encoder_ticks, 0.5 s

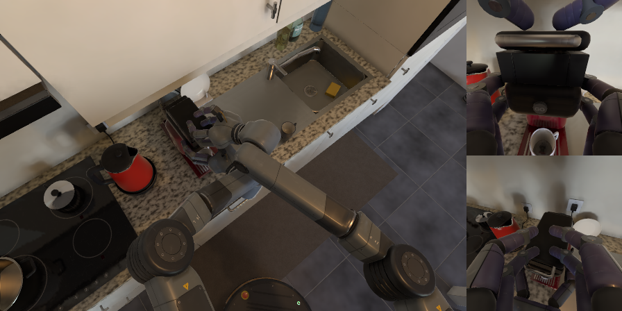R joints 81 -23 -78 41 75 -36 86, 753 444 1312, 36 78 -51, 91 -42 0, 19, tips 22 -19 176, 22 19 176, -22 19 176, -22 -19 176. L joints 101 41 -134 88 -165 88 36, 768 457 1191, 63 78 -5, 78 -63 0, 107, tips 22 63 176, 22 -63 176, -22 -62 176, -22 64 176. Torso joints 856. Camera 343 283 2047, 39 4 -92, 13 -99 2
2967,1785,1166,2520,2898,1638,3032,19,22,-19,176,22,19,176,-22,19,176,-22,-19,176,3195,2518,524,3048,172,3052,2461,107,22,63,176,22,-63,176,-22,-62,176,-22,64,176,856

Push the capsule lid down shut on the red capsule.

2986,1939,1149,2768,2833,1595,3183,62,22,-41,176,22,41,176,-22,41,176,-22,-41,176,3194,2516,525,3053,175,3060,2463,121,22,74,176,22,-73,176,-22,-72,176,-22,74,176,858
